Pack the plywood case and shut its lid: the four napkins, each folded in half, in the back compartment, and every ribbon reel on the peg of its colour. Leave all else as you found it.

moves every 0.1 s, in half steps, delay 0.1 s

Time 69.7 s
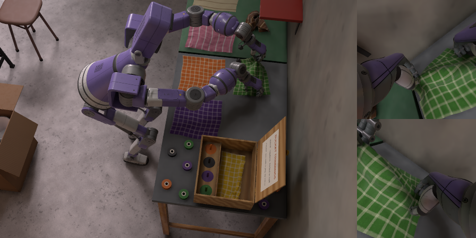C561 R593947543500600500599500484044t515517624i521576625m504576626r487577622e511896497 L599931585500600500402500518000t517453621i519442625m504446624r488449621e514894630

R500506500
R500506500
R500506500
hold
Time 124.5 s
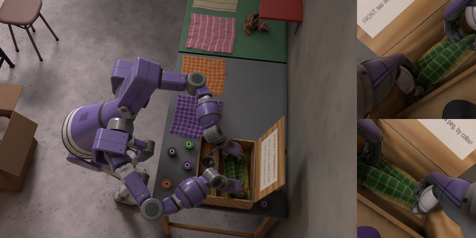C561 R556941398500600500600500498036t515522624i521573625m504572625r488572622e468895359 L558942440500600500401500517036t515479624i521428626m504428625r487428622e513895518

Rt500504500i500496500m500495500r500494500 Lt500497500i500506500m500505500r500505500
Rt500504500i500496500m500495500r500494500 Lt500497500i500506500m500505500r500505500
Rt500504500i500496500m500495500r500494500 Lt500496500i500506500m500505500r500505500
Rt500504500i500496500m500495500r500494500 Lt500496500i500506500m500505500r500506500
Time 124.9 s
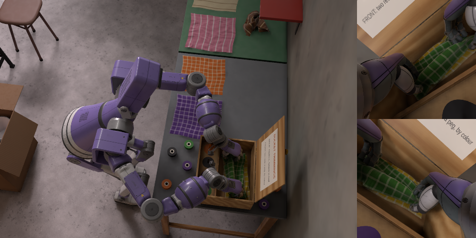C561 R556941398500600500600500498026t515526624i521568625m504566625r488565622e468895359 L558942440500600500401500517026t515475624i521435626m504434625r487434622e513895518

Rt500504500i500496500m500495500r500494500 Lt500496500i500506500m500505500r500505500
Rt500504500i500496500m500495500r500494500 Lt500496500i500506500m500505500r500506500
Rt500504500i500496500m500495500r500494500 Lt500496500i500506500m500505500r500506500
Rt500504500i500495500m500495500r500494500 Lt500496500i500506500m500505500r500506500
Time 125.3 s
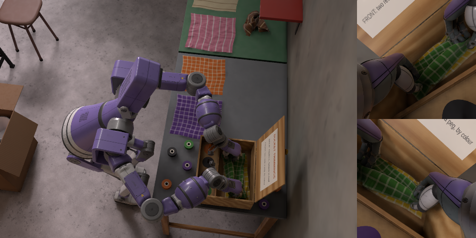C561 R556941398500600500600500498016t515530624i521563625m504560625r488558622e468895359 L558942440500600500401500517015t515470624i521442626m504440625r487440622e513895518

Rt500505500i500495500m500495500r500494499 Lt500496500i500506500m500505500r500506500
Rt500505500i500495500m500495500r500494499 Lt500496500i500507499m500505500r500506500
Rt500505500i500495500m500495500r500494500 Lt500495500i500507499m500505500r500506500
Rt500505500i500495500m500495500 Lt500495500m500505500r500506500
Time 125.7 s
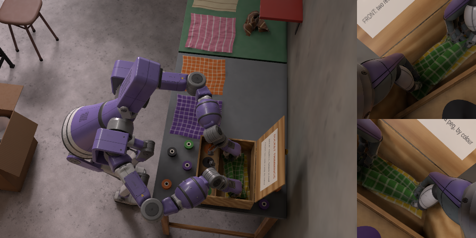C561 R556941398500600500600500498005t515536624i521558625m504554625r488551621e468895359 L558942440500600500401500517003t515466624i521449626m504446625r487448622e513895518

Rt500505500i500495500m500495500r500497500 Lt500495500i500503499m500505500
Rt500505500i500495500m500495500 Lt500494500m500505500
Rt500506499i500494499m500495499 Lt500492499
Rt500508499i500493498m500496499 Lt500493498i500504498m500501499
